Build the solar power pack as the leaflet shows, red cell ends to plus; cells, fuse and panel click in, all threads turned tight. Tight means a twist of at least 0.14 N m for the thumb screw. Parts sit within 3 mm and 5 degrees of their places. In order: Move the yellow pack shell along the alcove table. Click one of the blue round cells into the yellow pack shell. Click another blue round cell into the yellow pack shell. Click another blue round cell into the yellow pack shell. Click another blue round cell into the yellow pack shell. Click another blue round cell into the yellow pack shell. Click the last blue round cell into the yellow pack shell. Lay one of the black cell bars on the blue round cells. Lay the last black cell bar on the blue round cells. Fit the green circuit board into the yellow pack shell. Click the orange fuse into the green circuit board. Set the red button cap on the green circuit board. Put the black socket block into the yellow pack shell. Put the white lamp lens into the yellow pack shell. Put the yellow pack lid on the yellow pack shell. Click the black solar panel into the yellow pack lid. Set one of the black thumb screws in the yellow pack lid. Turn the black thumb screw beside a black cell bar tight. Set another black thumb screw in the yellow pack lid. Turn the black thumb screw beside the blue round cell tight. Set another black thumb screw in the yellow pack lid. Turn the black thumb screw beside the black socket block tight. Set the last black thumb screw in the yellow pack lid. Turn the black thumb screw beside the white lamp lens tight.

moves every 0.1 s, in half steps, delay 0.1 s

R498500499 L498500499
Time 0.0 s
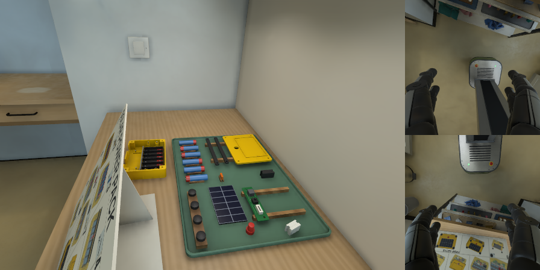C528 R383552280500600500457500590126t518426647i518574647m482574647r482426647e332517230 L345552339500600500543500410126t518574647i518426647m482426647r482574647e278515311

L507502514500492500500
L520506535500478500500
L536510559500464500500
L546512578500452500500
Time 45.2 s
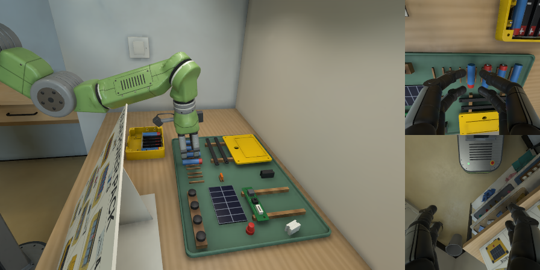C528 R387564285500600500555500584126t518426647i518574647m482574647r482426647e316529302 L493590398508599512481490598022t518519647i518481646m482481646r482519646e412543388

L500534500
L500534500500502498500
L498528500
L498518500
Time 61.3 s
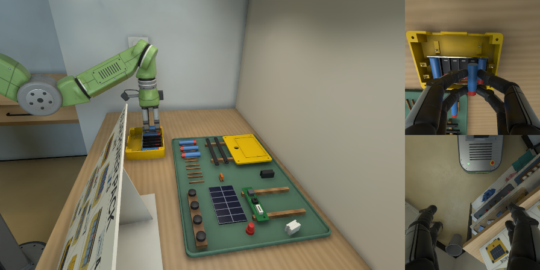C528 R387564285500600500555500584126t518426647i518574647m482574647r482426647e317529302 L457589436504600501481500598013t519514646i518485646m482485646r482514646e390549401

hold
L494506499500500498500
L494516499
L494522499500498498500
L498520500
L496518499
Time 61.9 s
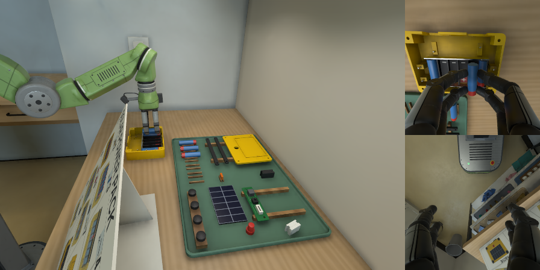C528 R387564285500600500555500584126t518426647i518574647m482574647r482426647e317529302 L457592436504600501481500598013t519514646i518485646m482485646r482514646e389551400

L496512499
L496506499
hold
hold
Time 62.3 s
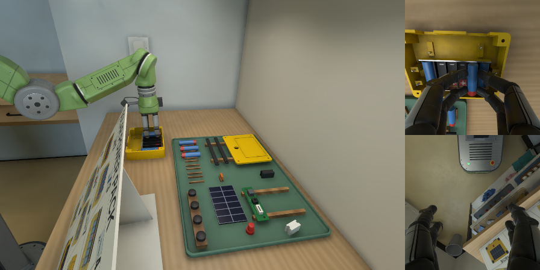C528 R387564285500600500555500584126t518426647i518574647m482574647r482426647e317529302 L457596436505600501480500598013t519514646i518485646m482485646r482514646e388552400

Lt500496499i500507498m500507498r500493498
Lt500499500i500501500m500501500r500499500
Lt500501500i500499500m500499500r500501500
Lt500502500i500499500m500499500r500502500
Li500499500m500499500
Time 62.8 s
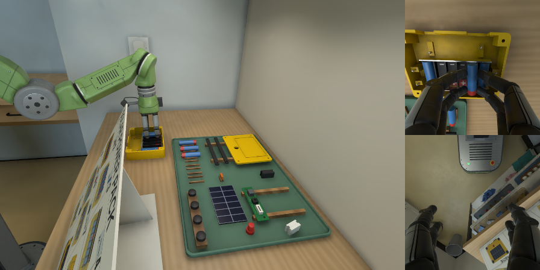C528 R387564285500600500555500584126t518426647i518574647m482574647r482426647e317529302 L457595436505600501480500598015t519515646i518483647m482484647r482515646e388552400

Lt500502500i500500499m500499499
Lt500503500
hold
hold
